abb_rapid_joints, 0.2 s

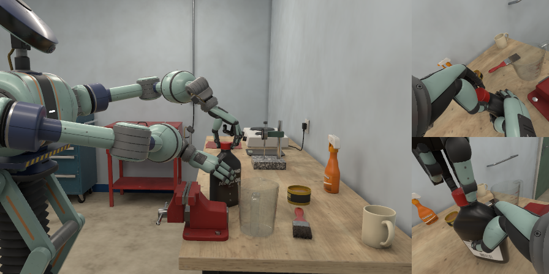R joints 79 -16 -99 67 -158 86 -19, 619 217 115, 60 48 -65, 63 -78 0, 50, tips 15 18 124, 21 83 126, 5 83 125, -12 83 121. L joints 103 48 -97 101 69 -69 56, 620 211 220, -1 1 -100, -100 5 1, 31, tips 15 -23 124, 24 -67 125, 6 -69 125, -10 -41 57. Torso joints 467. Camera 594 -943 439, -4 99 -16, 100 4 0
T_ROB_R: MoveAbsJ [78.9,-15.7,-99.0,67.5,-157.8,85.6,-18.6], vmax, fine, tool0;
T_ROB_R: g_MoveTo 49.6;
T_ROB_R: Set_thumb [15.3,17.9,124.0];
T_ROB_R: Set_index [21.0,82.5,125.5];
T_ROB_R: Set_middle [4.6,82.6,125.0];
T_ROB_R: Set_ring [-12.2,82.8,121.2];
T_ROB_L: MoveAbsJ [102.9,47.9,-96.5,101.4,68.8,-68.7,55.6], vmax, fine, tool0;
T_ROB_L: g_MoveTo 30.7;
T_ROB_L: Set_thumb [15.1,-22.7,124.3];
T_ROB_L: Set_index [24.2,-67.3,125.5];
T_ROB_L: Set_middle [5.6,-69.4,125.1];
T_ROB_L: Set_ring [-9.9,-41.3,57.2];
Set_torso [467.1];

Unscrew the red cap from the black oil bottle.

T_ROB_R: MoveAbsJ [78.6,-15.9,-99.1,66.7,-157.7,85.1,-18.7], vmax, fine, tool0;
T_ROB_R: g_MoveTo 34.6;
T_ROB_R: Set_thumb [15.1,55.3,111.9];
T_ROB_R: Set_index [20.8,70.7,124.6];
T_ROB_R: Set_middle [4.8,65.2,121.1];
T_ROB_R: Set_ring [-12.0,75.1,120.3];
T_ROB_L: MoveAbsJ [103.3,41.7,-97.3,99.9,63.1,-83.9,81.9], vmax, fine, tool0;
T_ROB_L: g_MoveTo 16.2;
T_ROB_L: Set_thumb [19.0,-58.1,110.8];
T_ROB_L: Set_index [21.1,-49.2,119.4];
T_ROB_L: Set_middle [5.5,-52.1,118.5];
T_ROB_L: Set_ring [-9.9,-41.8,56.1];
